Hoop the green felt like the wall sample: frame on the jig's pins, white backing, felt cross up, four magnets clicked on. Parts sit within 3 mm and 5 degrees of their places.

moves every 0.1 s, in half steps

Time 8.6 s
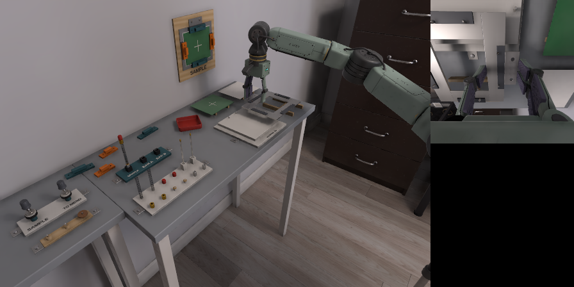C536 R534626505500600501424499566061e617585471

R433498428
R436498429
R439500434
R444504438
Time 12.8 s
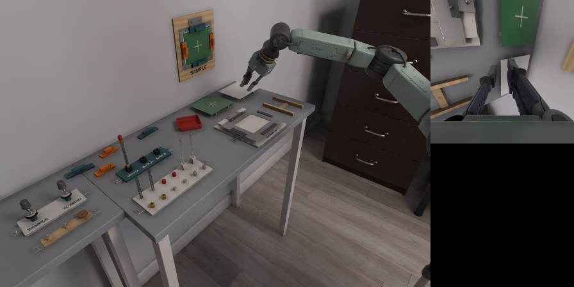C536 R530618518459584536436446555020e641586477

R528504565523500526500
R527512563524500528500
R524526555523500526500
R522538548522500524500
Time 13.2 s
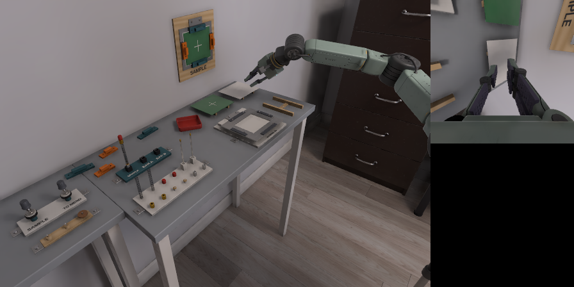C536 R535621532445568548449426544020e656594479

R515546533516500518500
R509548518510500513500
R501532506506500506500
R501518502
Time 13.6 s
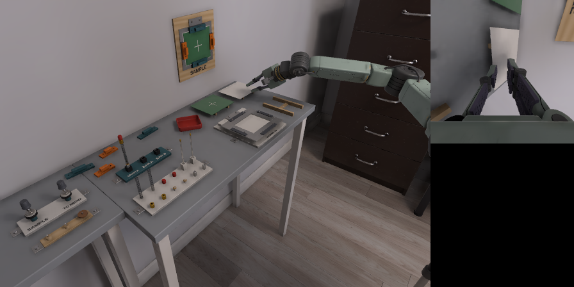C536 R537629536438558554457418538020e662604479

hold
R500502500
hold
hold
R497512502
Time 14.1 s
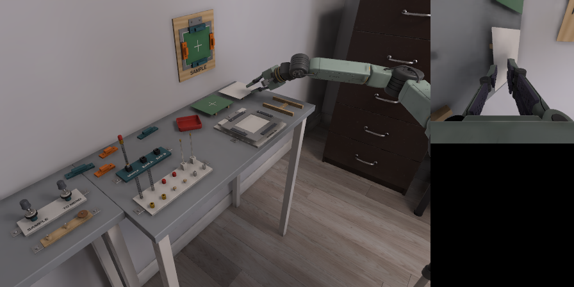C536 R537630536438557554457418537020e662604479

R496522505
R492528507
R492520510
R490512511
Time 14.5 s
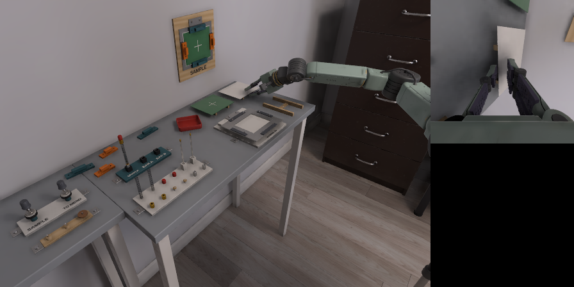C536 R536635538438557554457418537020e660607479

R490504511
R491496505
R497486502
R498470501
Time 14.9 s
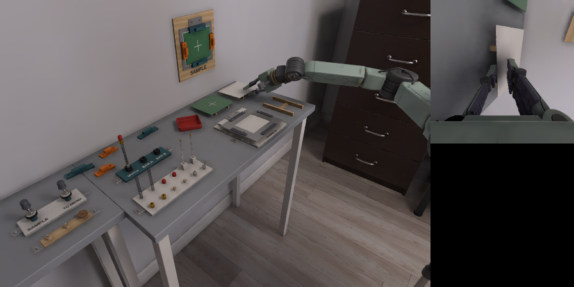C536 R534634539438557554457418538020e659606480

R496458505500500500480
R492454507
R491454508
R489460509
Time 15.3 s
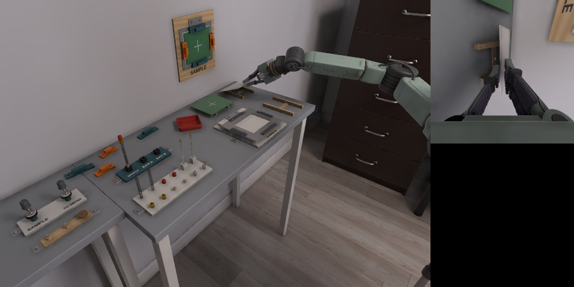C536 R533624540438557554457418538005e656601480

R489470509
R492478510
R492486507
R492486507
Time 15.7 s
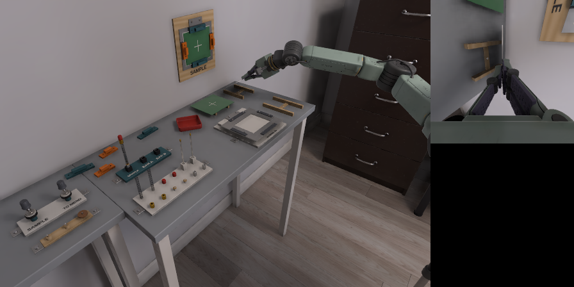C536 R531620542438557554457418538000e653598480

R493484504
R497472499
R500458488
R505450462
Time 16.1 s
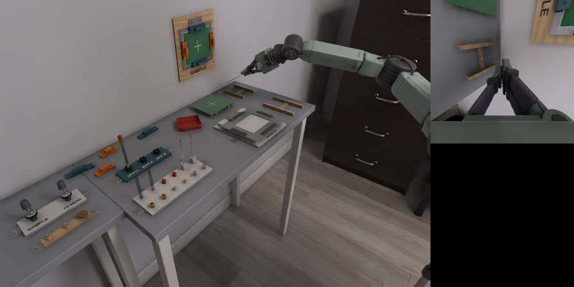C536 R530613541438557554457418538000e652595479

R507452435
R509466410
R510486400
R510498393
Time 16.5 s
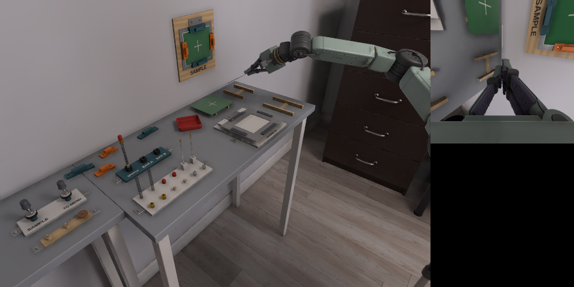C536 R533607522438557554457418537000e658590478

R509502396
R508502394e515496498
R510502393e511496498
R510504393e505486497
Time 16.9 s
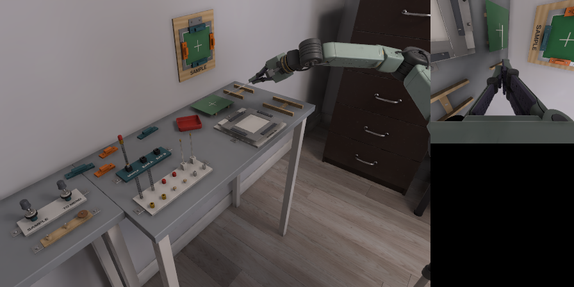C536 R535607500438557554457418537000e662588477

R510502393
R509502392
R508504394
R508508397
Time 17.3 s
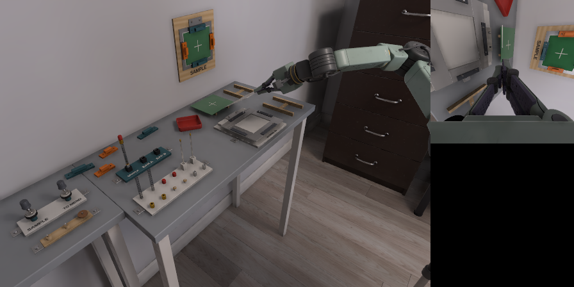C536 R537608480438557554457418537000e660583476

R508512406
R506522429
R504530456
R501526478
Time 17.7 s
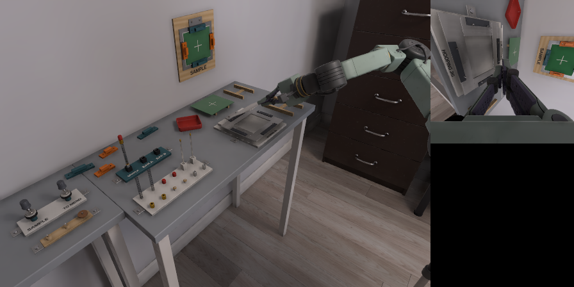C536 R539612464438557554457418537000e656581476

R500516493
hold
hold
hold
R500508500500498500500
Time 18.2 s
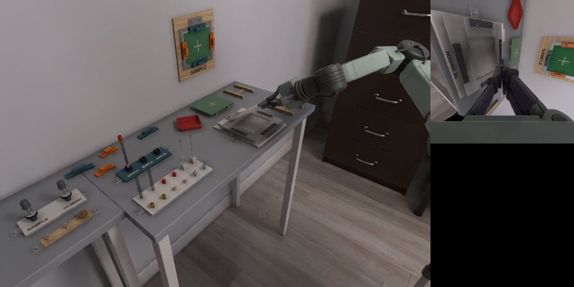C536 R539614464438557554457418538000e655582477

R500516500
R500516500
R500510500498500501512
hold
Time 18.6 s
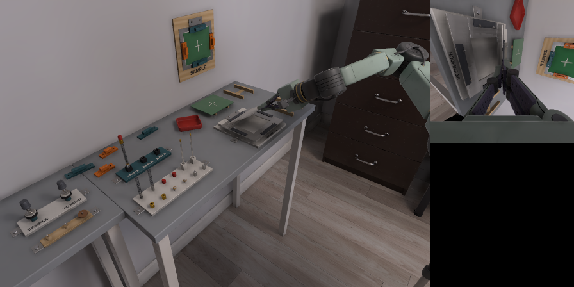C536 R539617464438557553457418537002e656584477

R500502500500500500500
hold
R502502499
R503506498
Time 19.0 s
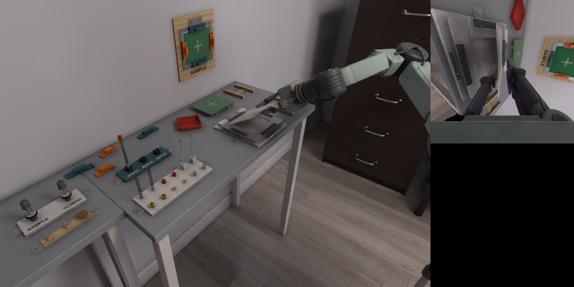C536 R539617464438557553457418537018e656584477

R506512494
R511526491
R513540490
R511544491
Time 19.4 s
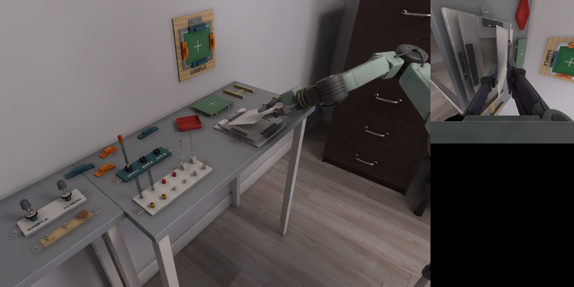C536 R541622462438557553457418537018e657586478

R506540491
R506530494
R506520494
R508512493
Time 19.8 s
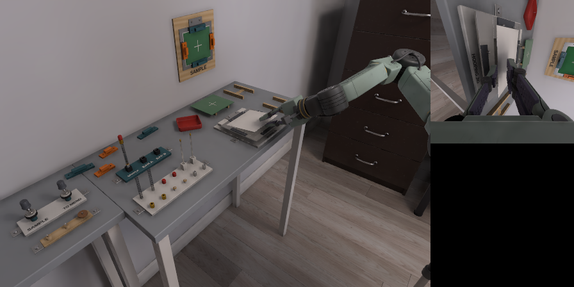C536 R543629461438557553457418537018e656590478

R509504492
R513500490
R513496487
R513490487
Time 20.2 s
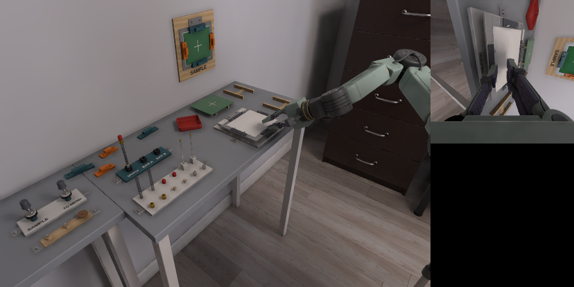C536 R545629458437557553457418537018e658590478

R513488490
R509492495
hold
hold
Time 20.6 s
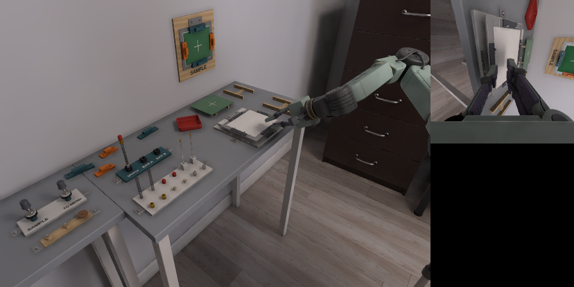C536 R547627457438557553457418537018e659588478

hold
R491482508
R479464522
R462462544
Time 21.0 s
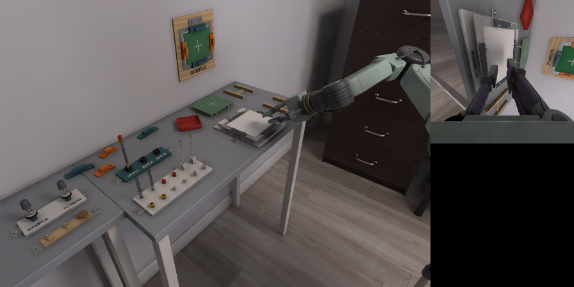C536 R545624459438557553457418538018e658587478

R445472564
R434482576
R431490579500500500503
R431494579
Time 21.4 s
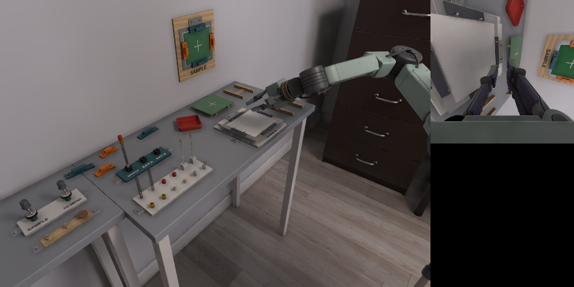C536 R530619476438558553456419538020e653587478

R433500578
R431506579
R433512578
R434522576
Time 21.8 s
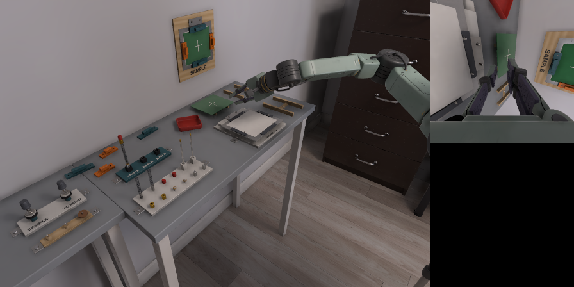C536 R517620490438558553456419538021e643589478

R439534570
R456544550503500501500
R475546529
R490534511
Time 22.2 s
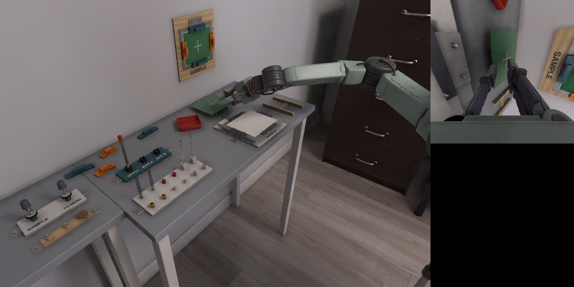C536 R507629502438558553456418537021e635595478

R498518504
hold
hold
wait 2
R498512504
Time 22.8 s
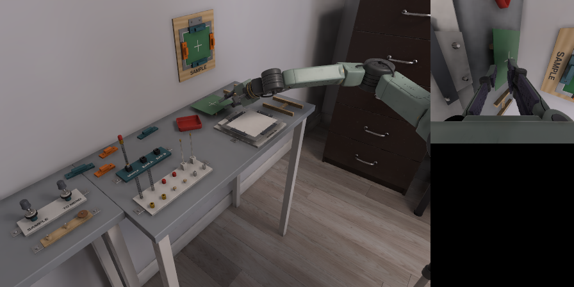C536 R507630502438557554456418537021e635596478

R494524506
R492528510
R491522508
R491514508
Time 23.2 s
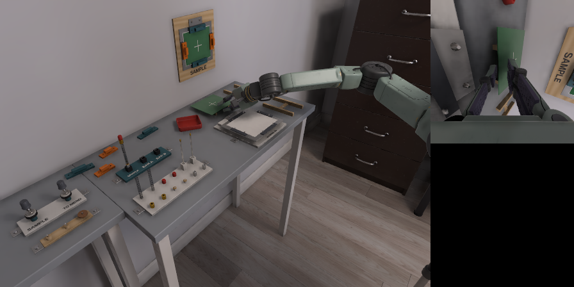C536 R505634503438557554456418537021e633599478

R489506509
R492494507
R496484505
R498470504
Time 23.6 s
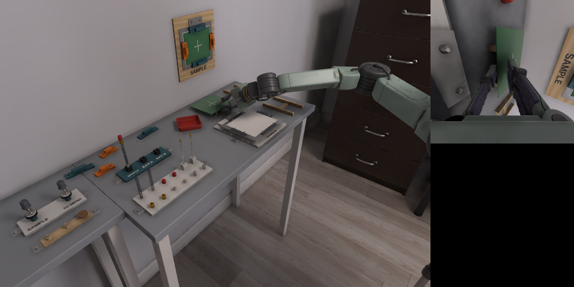C536 R503635505438557554456418537021e632599478

R498460504500500500479
R494456506
R491454508
R489460509
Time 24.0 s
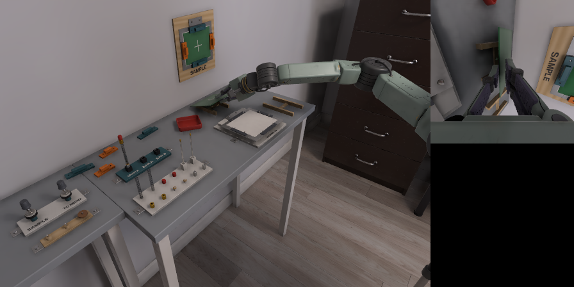C536 R502625506438557554456418537009e631594477

R490472506
R491480508
R491484508
R492486507
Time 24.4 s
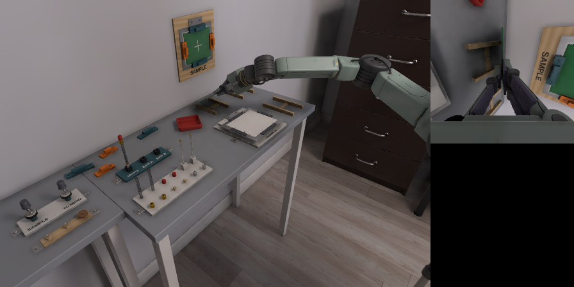C536 R500621507438557554456418537002e629592476

R493486504
R500472500
R509458492
R528448469
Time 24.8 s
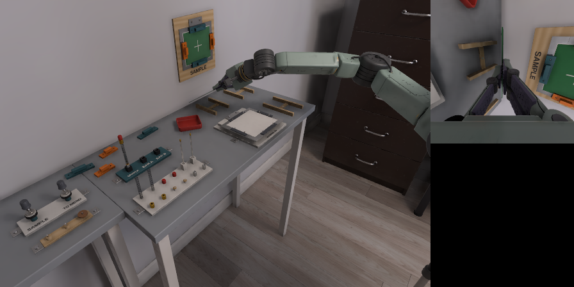C536 R500615507438557554456418537001e628589475

R545450447
R559470431
R569486421
R572498419
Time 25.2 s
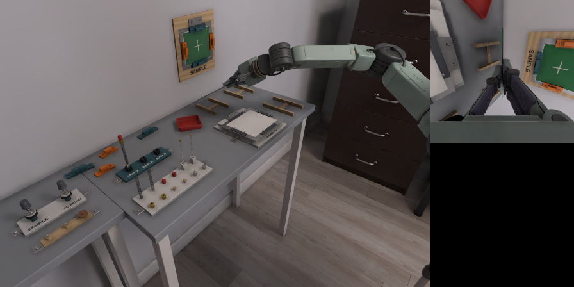C536 R512608494438557554457418537001e639583476

R571502417
R571504417
R573504416
R571506420
